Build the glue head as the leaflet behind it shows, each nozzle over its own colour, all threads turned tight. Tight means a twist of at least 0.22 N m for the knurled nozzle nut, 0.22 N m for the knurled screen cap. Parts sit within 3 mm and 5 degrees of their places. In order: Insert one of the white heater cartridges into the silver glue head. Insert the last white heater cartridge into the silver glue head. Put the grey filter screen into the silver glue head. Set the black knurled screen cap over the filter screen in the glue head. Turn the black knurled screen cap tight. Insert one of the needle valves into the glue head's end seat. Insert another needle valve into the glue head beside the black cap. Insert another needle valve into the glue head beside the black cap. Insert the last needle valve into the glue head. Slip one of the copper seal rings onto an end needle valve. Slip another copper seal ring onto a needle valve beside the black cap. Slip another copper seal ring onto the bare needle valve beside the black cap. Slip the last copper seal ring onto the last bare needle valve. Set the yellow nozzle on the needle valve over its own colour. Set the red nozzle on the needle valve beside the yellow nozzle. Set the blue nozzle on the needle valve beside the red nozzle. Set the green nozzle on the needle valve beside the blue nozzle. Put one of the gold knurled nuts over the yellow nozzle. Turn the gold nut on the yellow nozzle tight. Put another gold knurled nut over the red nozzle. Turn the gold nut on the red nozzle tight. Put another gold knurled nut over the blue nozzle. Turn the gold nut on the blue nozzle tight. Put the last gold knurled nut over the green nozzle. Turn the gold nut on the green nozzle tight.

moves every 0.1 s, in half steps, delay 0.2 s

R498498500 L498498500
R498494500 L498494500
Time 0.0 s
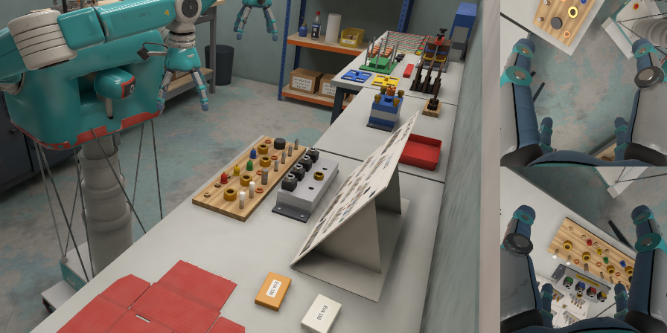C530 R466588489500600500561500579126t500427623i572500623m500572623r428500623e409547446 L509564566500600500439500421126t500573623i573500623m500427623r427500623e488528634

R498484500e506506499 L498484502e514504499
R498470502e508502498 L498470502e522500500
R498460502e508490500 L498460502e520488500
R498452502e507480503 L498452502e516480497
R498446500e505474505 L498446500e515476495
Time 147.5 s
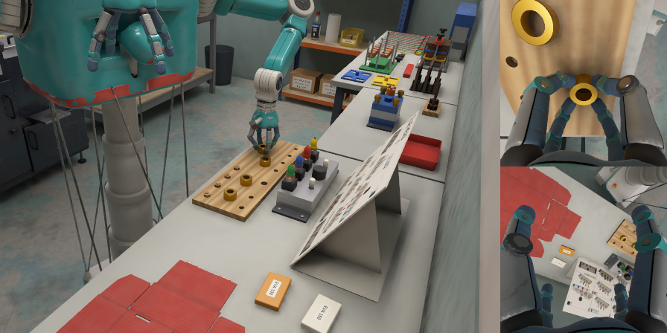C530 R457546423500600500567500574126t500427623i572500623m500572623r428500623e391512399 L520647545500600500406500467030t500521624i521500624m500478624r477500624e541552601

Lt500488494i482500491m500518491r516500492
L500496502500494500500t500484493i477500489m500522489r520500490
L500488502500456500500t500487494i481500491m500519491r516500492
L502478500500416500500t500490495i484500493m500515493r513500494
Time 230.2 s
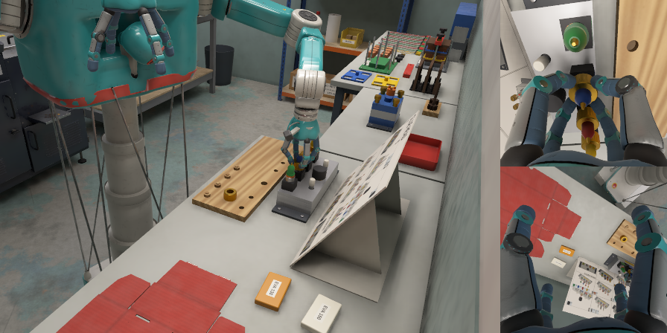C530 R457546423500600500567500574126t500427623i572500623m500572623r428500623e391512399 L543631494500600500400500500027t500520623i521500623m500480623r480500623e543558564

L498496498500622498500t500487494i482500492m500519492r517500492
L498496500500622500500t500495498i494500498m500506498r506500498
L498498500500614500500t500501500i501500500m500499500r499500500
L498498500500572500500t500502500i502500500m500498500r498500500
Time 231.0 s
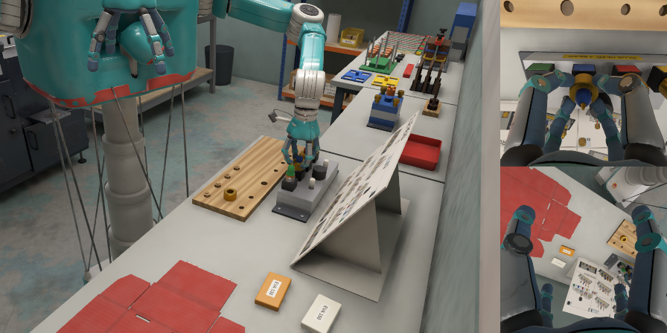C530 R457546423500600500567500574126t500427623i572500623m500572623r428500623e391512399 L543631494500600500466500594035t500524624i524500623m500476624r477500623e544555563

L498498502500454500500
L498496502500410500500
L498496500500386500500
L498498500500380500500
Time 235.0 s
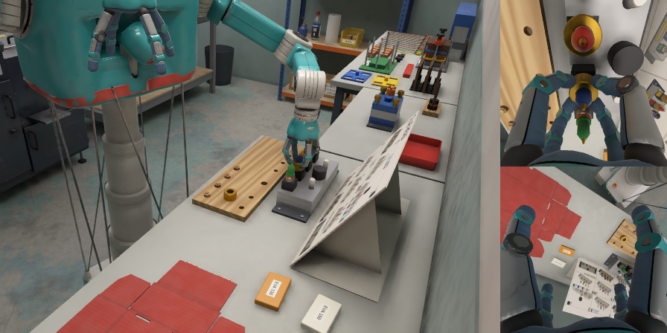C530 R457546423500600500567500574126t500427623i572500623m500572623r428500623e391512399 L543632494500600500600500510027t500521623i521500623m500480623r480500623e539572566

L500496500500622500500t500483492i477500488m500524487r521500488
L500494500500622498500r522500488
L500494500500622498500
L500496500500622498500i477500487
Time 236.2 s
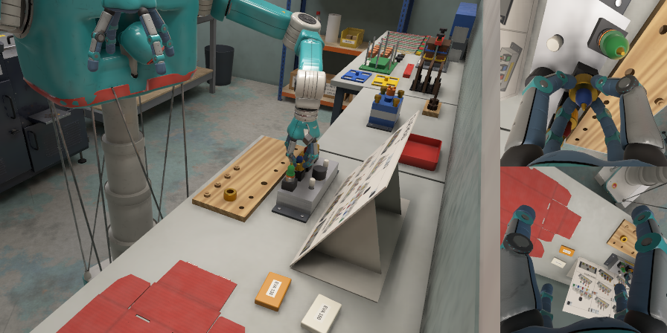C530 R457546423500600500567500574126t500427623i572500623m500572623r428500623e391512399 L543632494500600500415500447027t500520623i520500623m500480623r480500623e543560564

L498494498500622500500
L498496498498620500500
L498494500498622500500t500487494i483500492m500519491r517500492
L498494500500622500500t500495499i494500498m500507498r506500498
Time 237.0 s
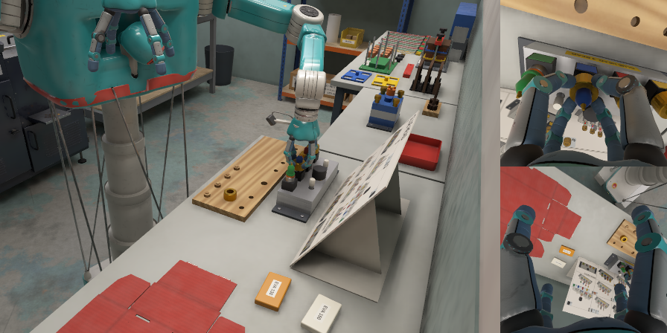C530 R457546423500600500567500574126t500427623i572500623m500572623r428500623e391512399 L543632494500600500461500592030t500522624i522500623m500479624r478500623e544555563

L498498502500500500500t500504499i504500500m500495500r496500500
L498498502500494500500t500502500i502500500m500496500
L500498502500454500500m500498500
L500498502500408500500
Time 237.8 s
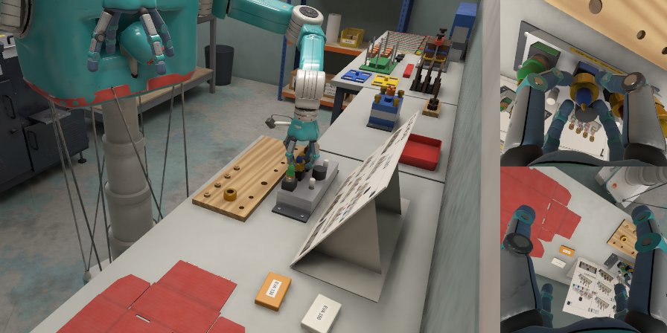C530 R457546423500600500567500574126t500427623i572500623m500572623r428500623e391512399 L543632494500600500422500562040t500527623i526500623m500474623r474500623e544557563

L498498502500380500500
L498498502500380500500
L500496500500378500500
L500496500500378500500
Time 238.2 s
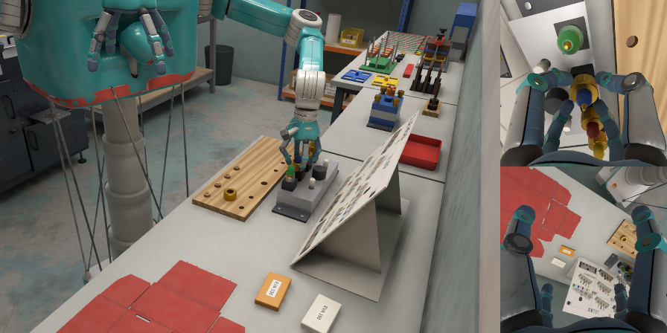C530 R457546423500600500567500574126t500427623i572500623m500572623r428500623e391512399 L543632494500600500403500478040t500527623i526500623m500473623r474500623e543559564

L498498502500378500500
L498498502500380500500
L498498500498378500500
L498498502500378500500e492524506
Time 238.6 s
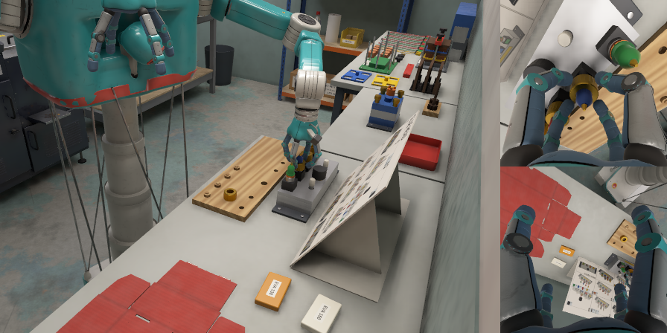C530 R457546423500600500567500574126t500427623i572500623m500572623r428500623e391512399 L543632494500600500467500406040t500527623i526500623m500473623r474500623e542563565

L498496502500380500500
L500498502500380500500
L498498500500378500500
L498498500500378500500
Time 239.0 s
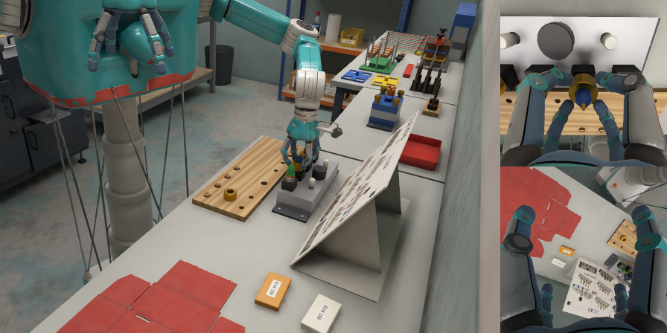C530 R457546423500600500567500574126t500427623i572500623m500572623r428500623e391512399 L543631494500600500553500415040t500527623i526500623m500473623r474500623e541567566

L498496500500378500500
L500496502500378500500
L498496500498378500500
L498498502500380500500t500496500i498500501m500504500r503500500
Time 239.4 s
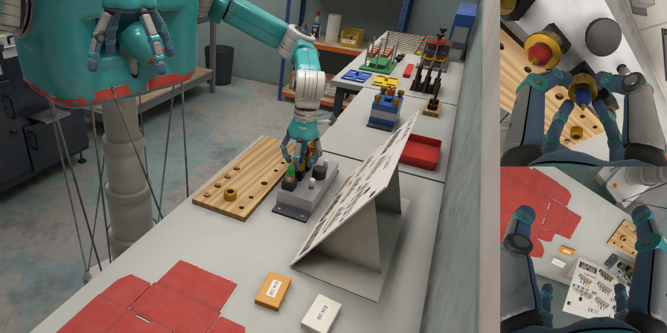C530 R457546423500600500567500574126t500427623i572500623m500572623r428500623e391512399 L543632494500600500599500489040t500527623i526500623m500473623r474500623e539572566

L500498500500380502500t500494500i496500501m500505500r505500500
L500498500500384502500i496500500m500505500r505500500
L498496500500424500500t500494500i494500500m500505500r505500500
L498496500500470500500t500500499i499500500m500505500r505500500
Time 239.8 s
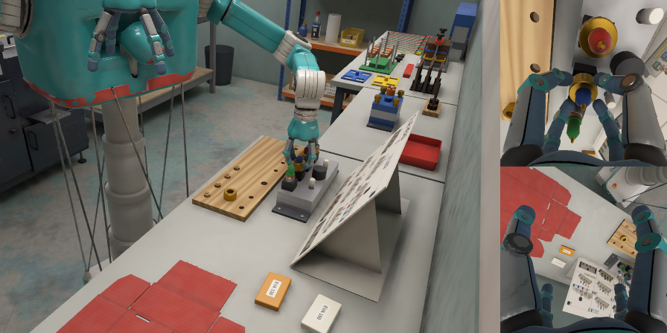C530 R457546423500600500567500574126t500427623i572500623m500572623r428500623e391512399 L543632494500600500579500562034t500524623i525500623m500476623r475500623e537576566

L498496500m500501500r505500500
Lt500494498i493500497m500506498r505500498
L498498502500506498500t500487496i485500493m500513494r512500494
L498498502500544498500t500485494i481500491m500517491r516500491
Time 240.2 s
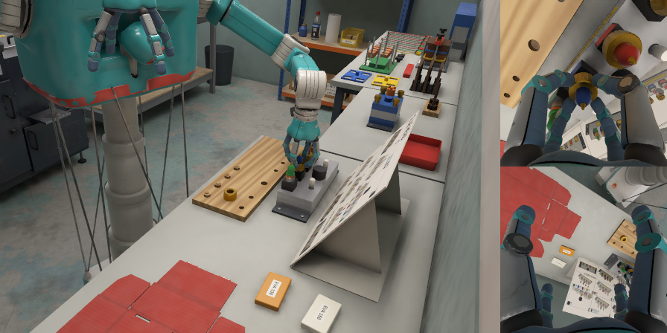C530 R457546423500600500567500574126t500427623i572500623m500572623r428500623e391512399 L543632494500600500553500585031t500523623i524500624m500479624r479500624e536578566

L498496500500592500500
L498496500500616500500t500487494
L498496502500620500500i483500493r515500493
L498496502500622500500
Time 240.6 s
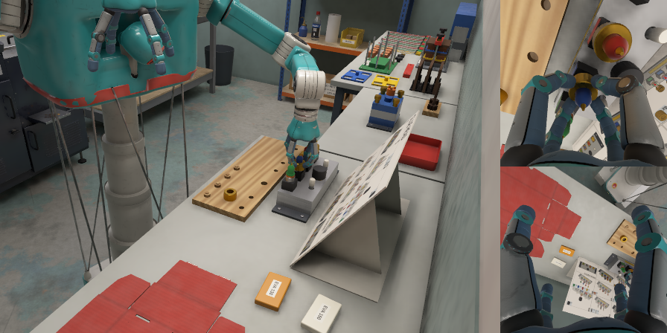C530 R457546423500600500567500574126t500427623i572500623m500572623r428500623e391512399 L543632494500600500584500554028t500520623i521500623m500480623r480500623e538574566

L498496502500622500500
L498496502500622498500
L500496500500622498500
L500496500500620500500
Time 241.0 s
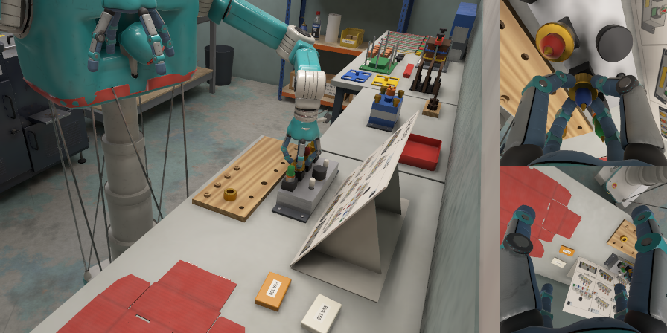C530 R457546423500600500567500574126t500427623i572500623m500572623r428500623e391512399 L543632494500600500595500468028t500520623i521500623m500480623r480500623e540569566

L500496500500620500500
L500496500500622500500
L500496500500622500500t500486494i481500491m500519491r518500491
L500496500498622500500t500485492i479500489m500521489r520500489
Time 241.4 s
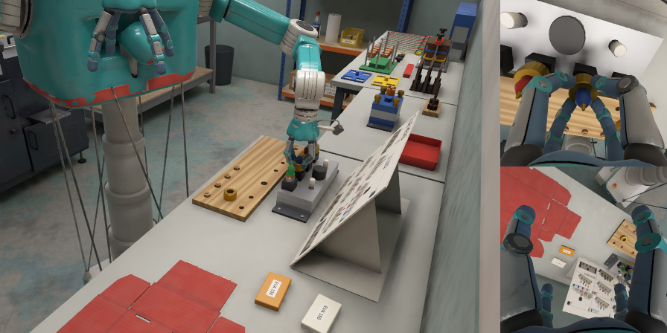C530 R457546423500600500567500574126t500427623i572500623m500572623r428500623e391512399 L543632494500600500535500406028t500520623i521500623m500479623r480500623e542565565

L500496500498622500500t500483492i477500488m500524488r522500488
L500496500500622498500
L500496500500622498500
L500496498500622500500m500523488
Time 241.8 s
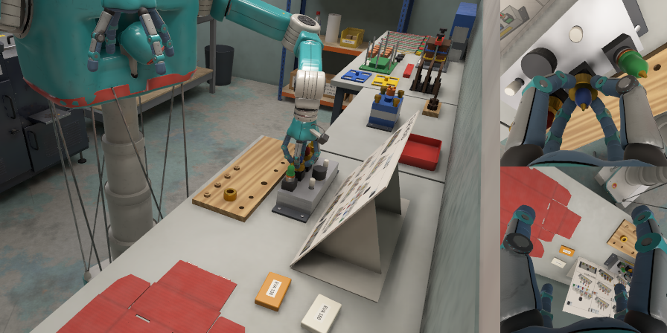C530 R457546423500600500567500574126t500427623i572500623m500572623r428500623e391512399 L543632494500600500448500415027t500520623i521500623m500480623r480500623e543561565

L500496498500622500500
L500496498500620500500
L500496498500620500500
L500496498498622500500
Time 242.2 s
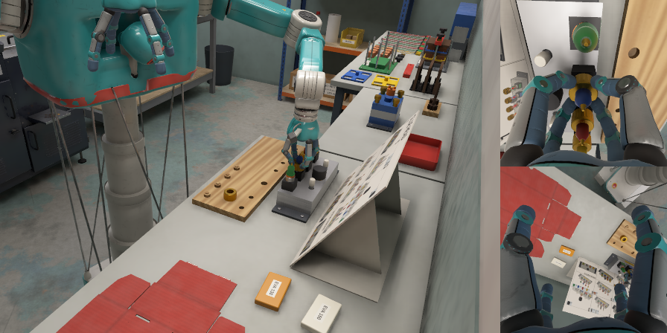C530 R457546423500600500567500574126t500427623i572500623m500572623r428500623e391512399 L543632494500600500401500488027t500520623i521500623m500480623r480500623e543558564

L498496498498622498500t500486494i482500492m500519491r518500491
L498496498500622498500t500494498i493500497m500507497r507500497
L498496498500616500500t500501500i501500500m500499500r499500500
L498496500500578500500t500502500i502500500m500498500r498500500
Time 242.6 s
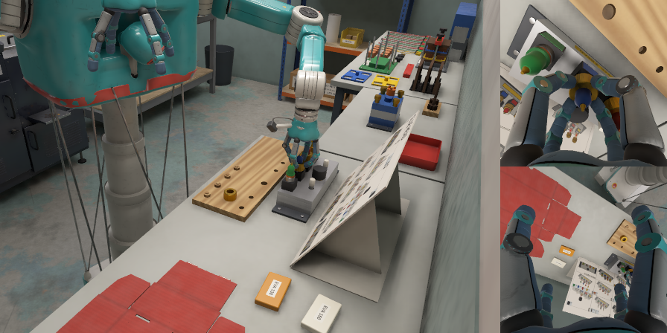C530 R457546423500600500567500574126t500427623i572500623m500572623r428500623e391512399 L543632494500600500421500561027t500520623i521500623m500480623r480500623e544556563

Lt500503500i503500500m500497500r497500500
L498498500500506500500t500503500i504500500m500496500r497500500
Lt500504499m500496500r496500500
Lt500502499r497500500
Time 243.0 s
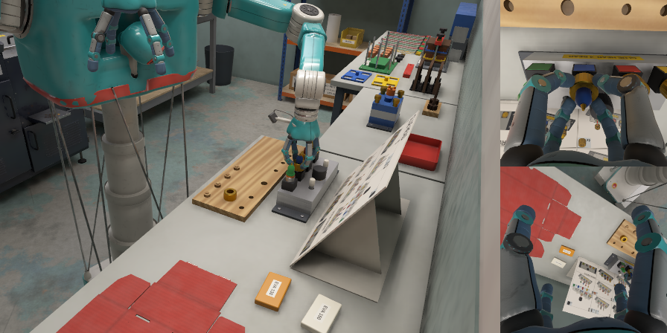C530 R457546423500600500567500574126t500427623i572500623m500572623r428500623e391512399 L543632494500600500466500594033t500524624i524500623m500477623r477500623e544555563

hold
hold
L498498502
L498500504
hold
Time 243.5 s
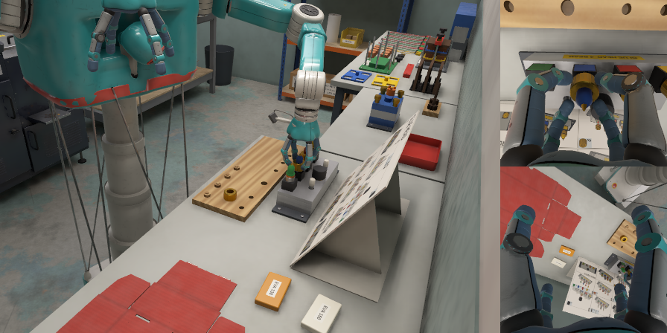C530 R457546423500600500567500574126t500427623i572500623m500572623r428500623e391512399 L543632494500600500466500594039t500526623i526500623m500474623r474500623e544555563

L500498502
hold
hold
L498496500500452500500
L498496500500406500500
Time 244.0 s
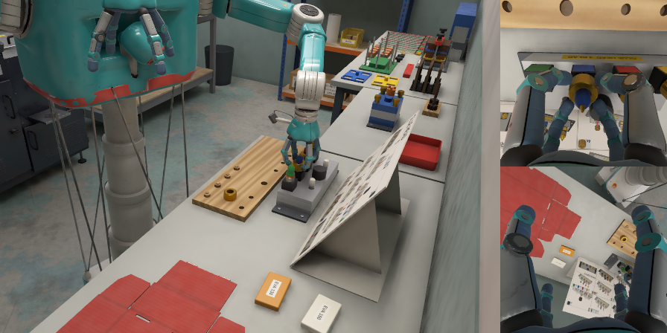C530 R457546423500600500567500574126t500427623i572500623m500572623r428500623e391512399 L543632494500600500466500594039t500526623i526500623m500474623r474500623e544555563

L498498502500388500500
L498498502500386500500
L498496500500384500500
L500496500500384500500
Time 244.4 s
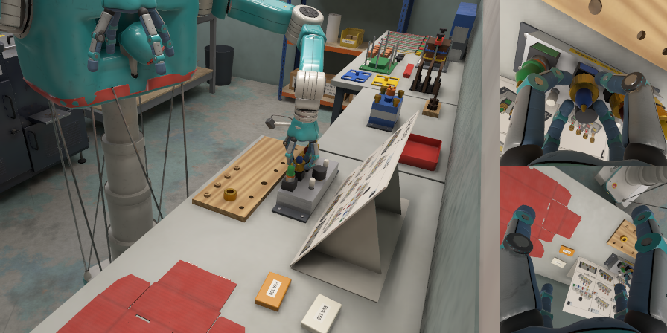C530 R457546423500600500567500574126t500427623i572500623m500572623r428500623e391512399 L543632494500600500416500554039t500526623i526500623m500474623r474500623e544557563

L500498502500384500500
L498498502500384500500
L498498502498384500500
L498496500498386500500
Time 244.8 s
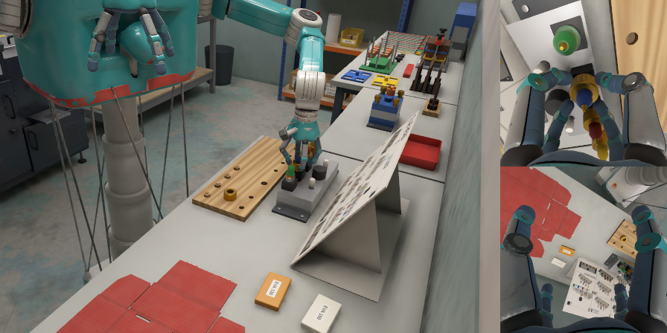C530 R457546423500600500567500574126t500427623i572500623m500572623r428500623e391512399 L543632494500600500404500472039t500526623i526500623m500474623r474500623e543560564

L500496502500386500500e494522504
L498498502500386500500
L498498502500384500500
L498496500500384500500
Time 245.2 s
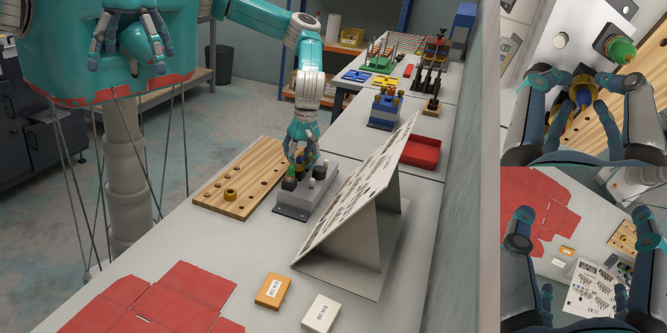C530 R457546423500600500567500574126t500427623i572500623m500572623r428500623e391512399 L543632494500600500447500415039t500526623i526500623m500474623r474500623e542562565

L500498500500384500500
L500498502500386500500
L498498502500386500500
L498498500498384500500
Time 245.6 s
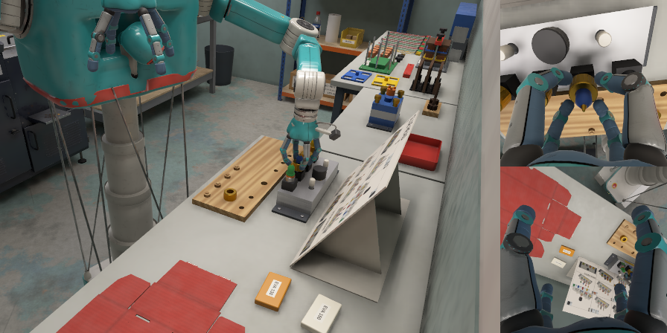C530 R457546423500600500567500574126t500427623i572500623m500572623r428500623e391512399 L543632494500600500540500408039t500526623i526500623m500474623r474500623e541567566

L498496500498384500500
L498496502500386502500
L498498502500386502500
L500498500500384500500
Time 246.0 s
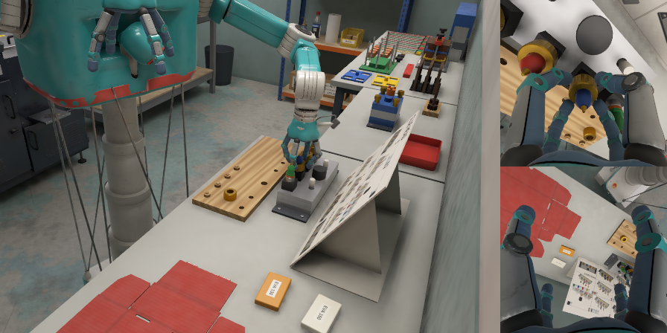C530 R457546423500600500567500574126t500427623i572500623m500572623r428500623e391512399 L543632494500600500595500469039t500526623i526500623m500474623r474500623e539571566

L500496500500386500500
L498496500500384500500t500496500i495500500m500505500r504500500
L498498502500386500500t500495500i494500500r505500500
L498498500500392500500m500505500r505500500
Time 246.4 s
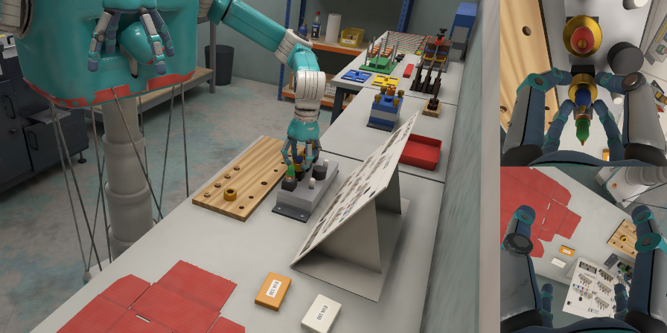C530 R457546423500600500567500574126t500427623i572500623m500572623r428500623e391512399 L543632494500600500586500551039t500526623i526500623m500474623r474500623e537576566

L500498500500432500500t500495500i494500500m500506500r505500500
L500496500500474500500t500500501i499500500m500501500r505500500
Lt500493497i489500495m500509496r509500496
Lt500487493i479500489m500519490r518500491
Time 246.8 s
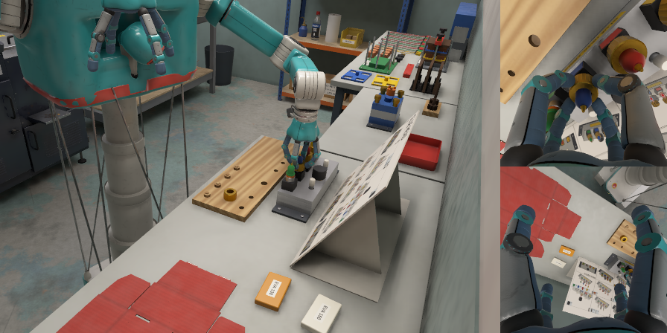C530 R457546423500600500567500574126t500427623i572500623m500572623r428500623e391512399 L543632494500600500540500592031t500522624i523500624m500478624r478500624e535579566

L498498502498508500500t500486493i479500489m500519490
L498496502498548500500t500488494
L498496502500590500500
L498496500502610498500i481500491
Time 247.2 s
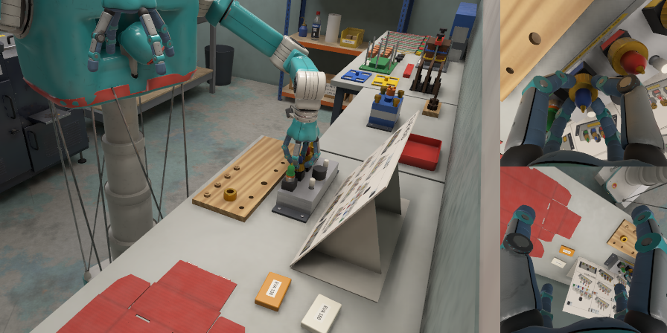C530 R457546423500600500567500574126t500427623i572500623m500572623r428500623e391512399 L543632494500600500542500591028t500521623i521500623m500479623r480500623e535579566

L498496502500614498500
L498496502500616500500m500517492
L500496502500616500500
L500496502500616500500
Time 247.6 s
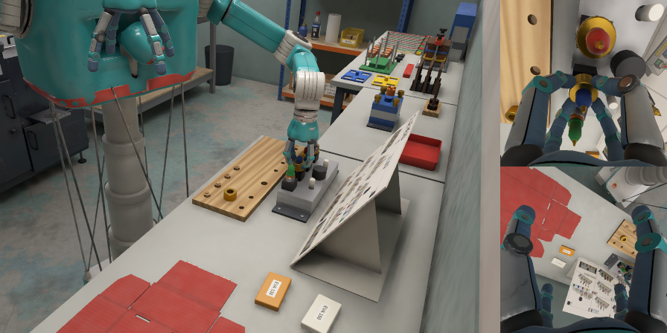C530 R457546423500600500567500574126t500427623i572500623m500572623r428500623e391512399 L543632494500600500596500529028t500521623i521500623m500480623r480500623e539573566

L498496502500614498500
L500496502500614498500
L500496502500614500500
L500496502500616500500m501517492
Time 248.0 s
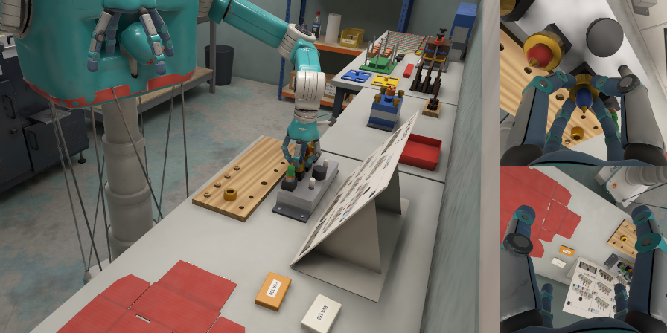C530 R457546423500600500567500574126t500427623i572500623m500572623r428500623e391512399 L543632494500600500590500457028t500521623i521500623m500480623r480500623e540569566

L500496500500616498500t500486493i479500489m501520490r520500489
L498496500500616498500t500485492i476500487m501522488r522500488
L500496500500616500500t500486493i479500489m501520490r519500490
L500496500500614500500t500488495i481501491m501517492r516501492
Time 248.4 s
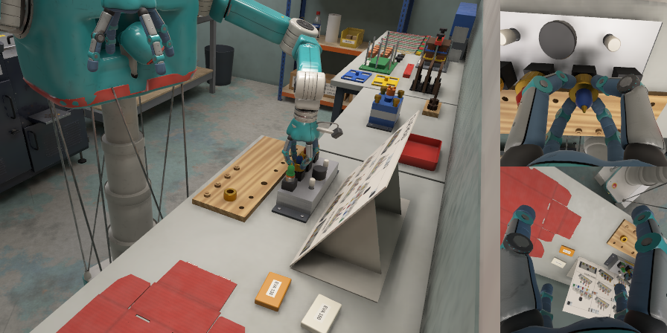C530 R457546423500600500567500574126t500427623i572500623m500572623r428500623e391512399 L543632494500600500517500401028t500520622i521500623m500480623r480500623e542564565

L500496500500614500500m501517492
L500496500498616498500t500487493i479501489m501520490r519501490
L498496500498616500500t500484492i477501487m501522488r522501488
L498496500500614500500t500483491i475501486m501524487r524501486
